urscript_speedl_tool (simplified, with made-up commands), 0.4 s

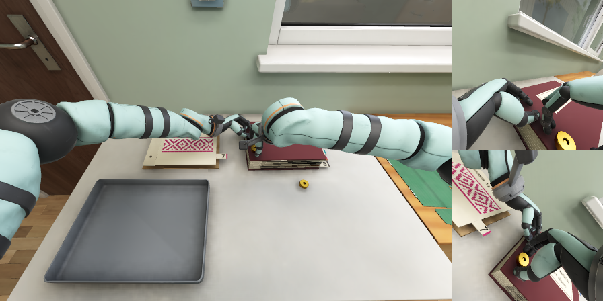R 91 389 341, 0 100 0, -11 0 99, 33, tips 12 16 104, 17 62 105, 3 62 105. L 85 393 405, 83 50 -25, -30 1 -96, 6, tips 15 -26 104, 14 -53 105, 5 -37 61. Base. Head -2 31. Camera 456, 1 76 65, 100 -1 0

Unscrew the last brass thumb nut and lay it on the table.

right: speedl(in_tool([0.002, -0.001, 0.002, 0.00, 0.00, 0.00]), a=5)
right: rq_move(191)
right: set_thumb([0.000, 0.019, 0.000])
right: set_index([0.000, -0.018, 0.000])
right: set_middle([0.000, -0.020, 0.000])
left: speedl(in_tool([0.000, 0.000, 0.000, 0.00, 0.00, 0.00]), a=5)
left: rq_move(235)
left: set_thumb([0.000, 0.000, 0.000])
left: set_index([0.000, 0.000, 0.000])
left: set_middle([0.000, 0.000, 0.000])
set_base([0.000, 0.000, 0.000])
set_head([0.00, 0.00])
